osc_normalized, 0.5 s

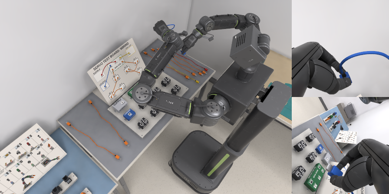R 432 -111 1149, 31 17 -93, -4 99 17, 5, tips 13 27 104, 13 51 105, 6 38 52, -9 36 47, -18 35 42. L 550 -22 1314, 51 -43 -75, -79 12 -60, 2, tips 14 -28 104, 13 -47 105, 5 -38 53, -9 -36 47, -18 -35 43. Base. Camera -28 724 2067, 38 -40 -84, -74 -67 -2

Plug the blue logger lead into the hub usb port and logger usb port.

[0.056, 0.355, -0.268, -0.191, -0.022, -0.041, 1.00, 0.000, 0.000, 0.000, 0.000, 0.000, 0.000, 0.000, 0.000, 0.000, 0.000, 0.000, 0.000, 0.000, 0.000, 0.000, 0.005, 0.129, 0.503, -0.090, -0.355, 0.112, 1.00, -0.006, -0.001, 0.005, 0.000, 0.000, 0.000, 0.000, 0.000, 0.000, 0.000, 0.000, 0.000, 0.000, 0.000, 0.000, 0.000, 0.000, 0.000]
